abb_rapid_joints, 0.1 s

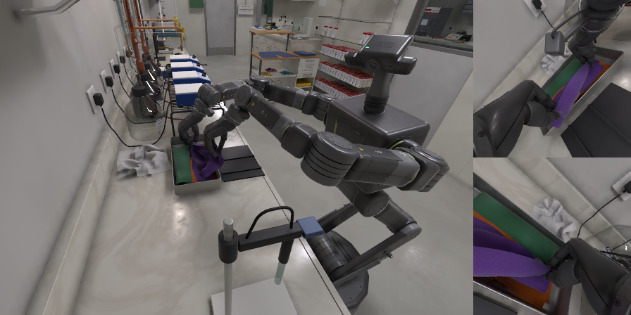R joints 106 47 -91 81 -104 69 -143, 635 -280 38, -7 0 -100, 100 1 -7, 3, tips 15 33 125, 21 51 126, 3 51 126, -13 47 122, -28 49 110. L joints 113 4 -88 78 72 -78 63, 558 -106 107, 1 -1 -100, -97 25 -1, 0, tips 15 -37 126, 22 -49 125, 4 -48 126, -13 -47 122, -28 -49 109. Torso joints 208. Base. Camera 675 561 547, -23 -79 -57, -96 26 2
T_ROB_R: MoveAbsJ [106.1,46.8,-91.3,81.1,-104.1,68.7,-143.3], vmax, fine, tool0;
T_ROB_R: g_MoveTo 3.1;
T_ROB_R: Set_thumb [14.7,33.0,125.4];
T_ROB_R: Set_index [20.5,50.7,125.7];
T_ROB_R: Set_middle [3.2,51.4,126.3];
T_ROB_R: Set_ring [-12.9,46.8,122.1];
T_ROB_R: Set_little [-28.0,49.4,109.6];
T_ROB_L: MoveAbsJ [113.3,3.6,-87.8,77.9,71.8,-77.8,63.0], vmax, fine, tool0;
T_ROB_L: g_MoveTo 0.0;
T_ROB_L: Set_thumb [15.0,-36.9,125.6];
T_ROB_L: Set_index [22.0,-49.1,125.3];
T_ROB_L: Set_middle [4.0,-48.3,125.8];
T_ROB_L: Set_ring [-12.8,-46.9,121.8];
T_ROB_L: Set_little [-27.6,-49.3,109.5];
Set_torso [208.2];
Set_base [0.0,0.0,0.0];

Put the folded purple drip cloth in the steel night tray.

T_ROB_R: g_MoveTo 0.0;
T_ROB_R: Set_thumb [15.9,49.6,120.5];
T_ROB_R: Set_index [20.0,43.7,123.3];
T_ROB_R: Set_middle [4.0,45.3,123.3];
T_ROB_R: Set_little [-27.9,49.3,109.6];
T_ROB_L: MoveAbsJ [112.7,3.5,-87.5,74.9,72.0,-76.8,59.5], vmax, fine, tool0;
T_ROB_L: Set_thumb [16.5,-53.1,119.9];
T_ROB_L: Set_index [20.5,-41.2,122.3];
T_ROB_L: Set_middle [4.5,-44.0,123.6];
T_ROB_L: Set_little [-27.5,-49.3,109.5];
Set_base [-0.1,0.0,0.0];
